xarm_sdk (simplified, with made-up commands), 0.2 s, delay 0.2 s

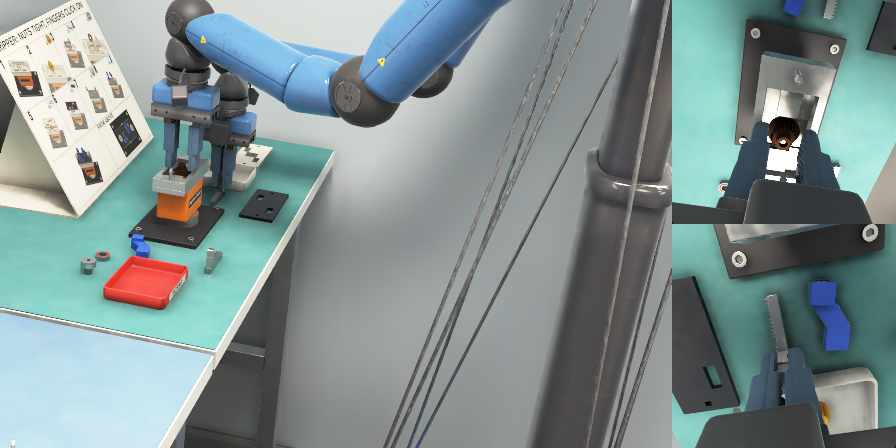R 530 -150 892, 0 0 -100, 100 -1 0, 8. L 559 1 973, 0 0 -100, -100 1 0, 26. Base. Camera 120 1462 1541, 11 -91 -39, -98 -17 12
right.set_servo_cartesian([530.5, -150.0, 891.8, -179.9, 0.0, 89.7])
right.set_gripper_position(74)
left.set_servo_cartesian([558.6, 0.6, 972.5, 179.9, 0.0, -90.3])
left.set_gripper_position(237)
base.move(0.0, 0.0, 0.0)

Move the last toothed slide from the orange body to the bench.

right.set_servo_cartesian([530.4, -149.8, 891.5, -179.9, 0.0, 89.7])
right.set_gripper_position(237)
left.set_servo_cartesian([558.8, 0.4, 972.4, 179.9, -0.1, -90.3])
left.set_gripper_position(1)
base.move(0.0, -0.1, 0.0)
